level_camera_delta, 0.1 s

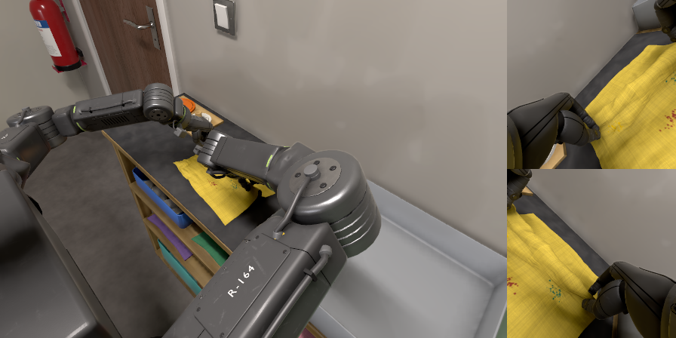R -1 550 516, 1 100 0, 70 0 71, 0, tips 13 32 103, 14 44 104, 5 38 53, -8 36 47, -18 35 43. L -134 550 666, 0 100 0, -78 0 -63, 0, tips 11 -34 105, 14 -42 105, 5 -37 62, -8 -33 55, -18 -33 50. Base. Camera 1402, 1 69 72, 100 -1 0

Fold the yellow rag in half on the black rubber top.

R497495497t502513495i502489495m500499501r500500500l501499500 L497494497t502494498i501505498m500500497r500500497l500500499 B500500500
